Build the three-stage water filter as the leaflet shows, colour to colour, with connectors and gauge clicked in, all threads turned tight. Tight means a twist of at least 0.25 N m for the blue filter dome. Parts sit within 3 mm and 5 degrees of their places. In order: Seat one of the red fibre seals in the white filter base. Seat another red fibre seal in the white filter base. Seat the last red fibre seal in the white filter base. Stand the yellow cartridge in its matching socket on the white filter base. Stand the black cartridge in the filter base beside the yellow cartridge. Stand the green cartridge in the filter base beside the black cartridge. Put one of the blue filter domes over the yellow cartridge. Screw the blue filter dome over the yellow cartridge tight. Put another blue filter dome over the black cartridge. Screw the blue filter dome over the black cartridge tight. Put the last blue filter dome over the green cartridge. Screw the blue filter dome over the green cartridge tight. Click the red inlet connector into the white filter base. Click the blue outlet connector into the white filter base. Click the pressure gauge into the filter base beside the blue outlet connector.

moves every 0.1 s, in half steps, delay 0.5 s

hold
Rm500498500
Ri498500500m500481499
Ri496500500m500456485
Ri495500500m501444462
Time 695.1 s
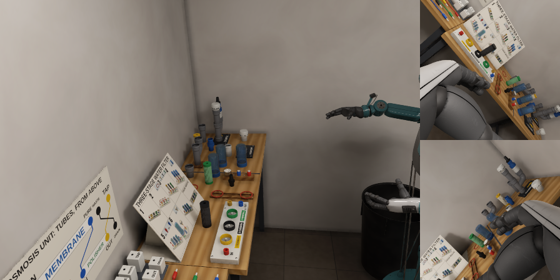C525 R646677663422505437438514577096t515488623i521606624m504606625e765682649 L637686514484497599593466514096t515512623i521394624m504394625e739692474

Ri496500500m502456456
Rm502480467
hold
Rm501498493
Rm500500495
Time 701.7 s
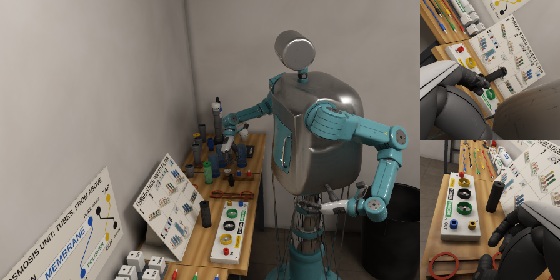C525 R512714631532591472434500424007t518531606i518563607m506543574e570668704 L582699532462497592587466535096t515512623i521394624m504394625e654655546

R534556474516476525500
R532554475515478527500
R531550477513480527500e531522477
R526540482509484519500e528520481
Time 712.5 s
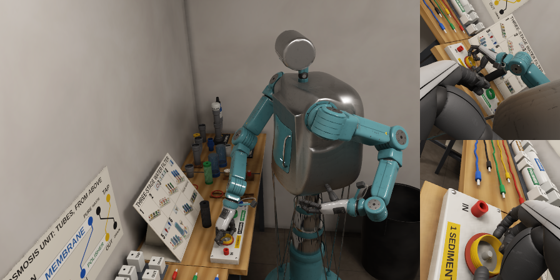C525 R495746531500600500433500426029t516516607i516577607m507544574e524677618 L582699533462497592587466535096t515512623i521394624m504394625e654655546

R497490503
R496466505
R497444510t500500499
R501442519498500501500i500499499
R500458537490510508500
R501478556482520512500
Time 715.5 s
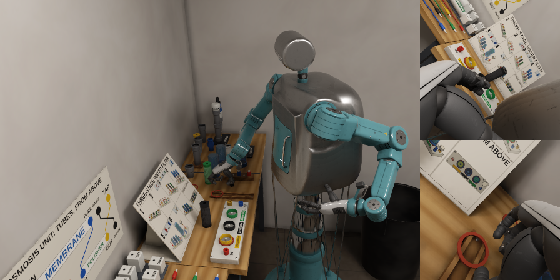C525 R494737622501600500402501520030t516516607i516578607m507544574e544680685 L582699532462497592587466535096t515512623i521394624m504394625e654655546

R500522500t501508500i501495500
R500522500i501496500
R500522500i500498500
R500522500t499494500
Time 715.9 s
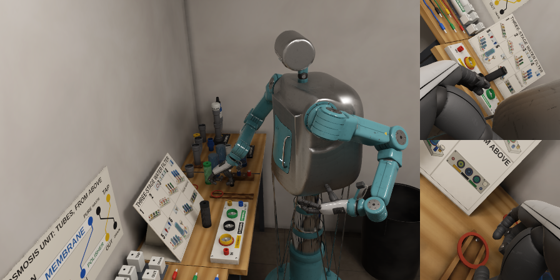C525 R493739622500600500402500520024t516520606i516574607m507544574e544680685 L582699533462497592587466535096t515512623i521394624m504394625e654655546

R500522500t499497499i500495499m500500497
R499522502t500502500i500499500m500500501
R500520500t500503500i500499500m499500500
R500520500t501501501i500502501m500500502
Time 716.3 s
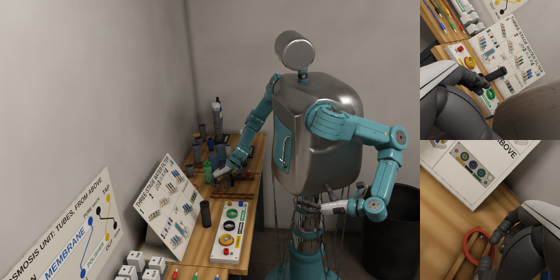C525 R493743622501600500402501521009t518530606i518565607m507544574e545682684 L582699533462497592587466535096t515512623i521394624m504394625e654655546

R500520500t501500500i500501500
R502514501t501501500i500501500
Rt500502500
R500500500
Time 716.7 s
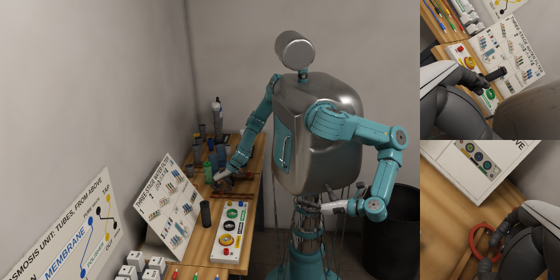C525 R493748622500600500402500521009t517528606i518562607m507543573e546683683 L582699532462497592587466535096t515512623i521394624m504394625e654655546

hold
Rt500502500i500498500
Rt500504500i500495500
Rt500504500
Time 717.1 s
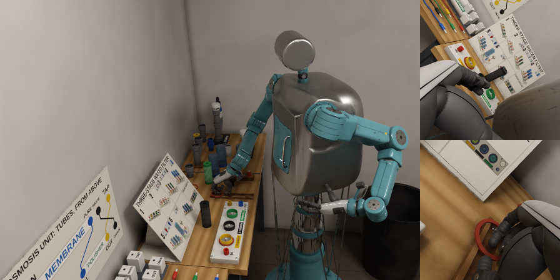C525 R494751622500600500402500521008t518530606i518563607m507543574e547683682 L582699532462497592587466535096t515512623i521394624m504394625e654655546

Ri501495500
Rt500502500i501495500
Rt500502500i501495500
Rt500502500i500495500
Rt500502500i500495500
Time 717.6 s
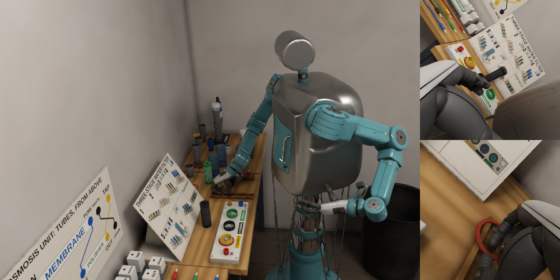C525 R493751622500600500402500521004t518533607i518561608m507543574e546683682 L582699532462497592587466535096t515512623i521394624m504394625e654655546

Rt500503500
Rt500499499i500499499
Rt500501498i500498498m500500498
Rt501502497i501497497m500500497
